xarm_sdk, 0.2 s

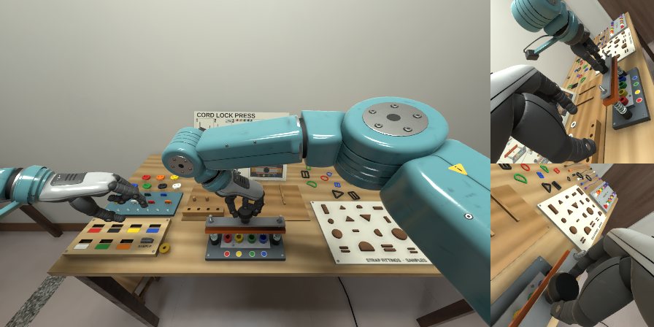R 467 -2 153, 1 1 -100, 7 -100 -1, 22, tips 14 21 124, 14 70 125, 7 45 63. L 435 255 202, 15 -34 -93, -39 84 -37, 25, tips 15 -19 125, 16 -74 126, 6 -44 74. Base. Head 0 35. Camera 198 1 498, 81 0 -58, 0 -100 0
right.set_servo_cartesian([467.2, -1.8, 153.0, -179.5, -0.7, 4.2])
right.set_gripper_position(192)
right.move_thumb(13.9, 21.0, 124.2)
right.move_index(14.3, 70.1, 125.1)
right.move_middle(6.6, 45.2, 62.8)
left.set_servo_cartesian([434.8, 254.7, 202.3, -158.2, -0.3, -155.3])
left.set_gripper_position(223)
left.move_thumb(15.4, -18.8, 124.7)
left.move_index(15.7, -74.4, 125.8)
left.move_middle(6.3, -43.6, 74.3)
base.move(0.0, 0.0, 0.0)
head.move(-0.1, 35.5)

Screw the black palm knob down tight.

right.set_servo_cartesian([466.3, -2.1, 152.7, -179.9, -0.1, 2.3])
right.set_gripper_position(55)
right.move_thumb(18.2, 48.9, 116.2)
right.move_index(18.3, 45.9, 117.1)
right.move_middle(6.6, 45.3, 62.8)
left.set_servo_cartesian([435.0, 254.2, 202.3, -158.2, -0.3, -155.3])
left.set_gripper_position(221)
left.move_thumb(15.5, -18.8, 124.7)
left.move_index(15.7, -73.7, 125.8)
left.move_middle(6.3, -43.8, 73.8)
base.move(0.0, -0.1, 0.0)
head.move(-0.1, 35.7)
